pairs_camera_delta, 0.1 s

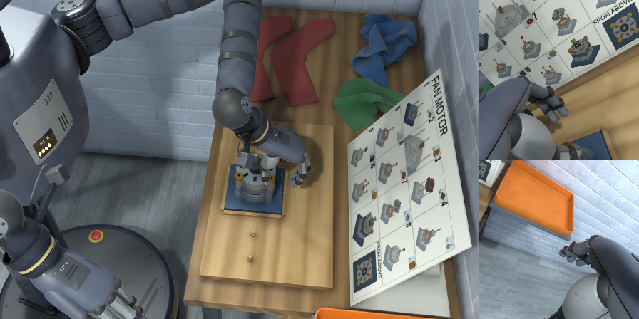R -197 214 821, 0 63 78, 92 30 -24, 96, tips 15 -12 123, 21 106 124, 4 106 125, -13 107 122, -28 104 102. L 91 40 1169, 0 63 77, -100 3 -3, 38, tips 19 -14 125, 24 -67 125, 6 -67 125, -10 -41 66, -21 -39 59. Camera 1049, 0 -63 -78

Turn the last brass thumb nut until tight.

R: position x=+1 y=+0 z=+1 rotation rx=-0.1 ry=+0.0 rz=+0.1 | L: position x=+0 y=+2 z=+0 rotation rx=+0.3 ry=+0.3 rz=+0.0 grip=-22 thumb thumb_x=-18 thumb_y=-23 thumb_z=-6 index index_x=+0 index_y=+0 index_z=+0 middle middle_x=+0 middle_y=+0 middle_z=+0 ring ring_x=+0 ring_y=+0 ring_z=-1 little little_x=+0 little_y=+0 little_z=+0
